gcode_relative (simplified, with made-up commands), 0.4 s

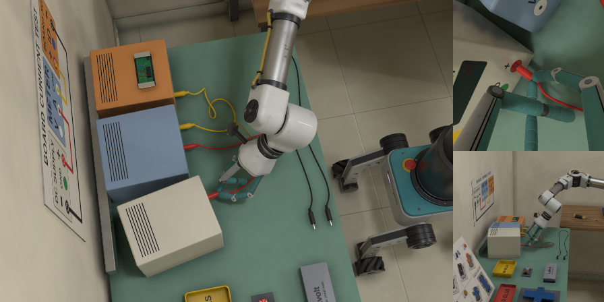R 704 84 44, 57 13 -81, -79 -18 -58, 36, tips 0 53 155, 7 8 200, -5 9 200. Camera 719 504 1351, -4 -37 -93, -99 15 -2

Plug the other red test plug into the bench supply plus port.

G91 G1 X3.3 Y1.1 Z0.8 A0.0 B0.0 C0.0 S24.2
M100 (index) 3.7 2.1 2.1
M100 (middle) -7.0 -0.4 1.8
